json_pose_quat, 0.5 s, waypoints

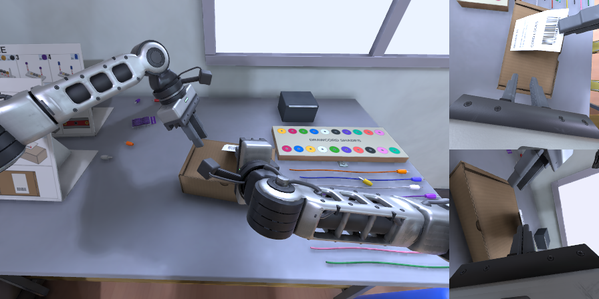R 456 -17 144, 90 18 -40, 42 -6 91, 0. L 522 83 127, -7 -42 -91, -99 16 0, 26. Base. Head 2 43. Camera 123 4 464, 73 3 -68, 4 -100 0
{"right": {"position": [0.456, -0.017, 0.144], "rotation": [0.318, 0.576, 0.607, 0.446], "gripper": 0.000}, "left": {"position": [0.522, 0.083, 0.127], "rotation": [0.163, 0.632, -0.744, 0.140], "gripper": 0.026}, "base": [0.000, 0.000, 0.000], "head": [0.044, 0.752]}

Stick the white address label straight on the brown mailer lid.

{"right": {"position": [0.442, -0.015, 0.100], "rotation": [0.317, 0.576, 0.608, 0.446]}, "left": {"position": [0.518, 0.017, 0.115], "rotation": [0.163, 0.635, -0.741, 0.141]}}
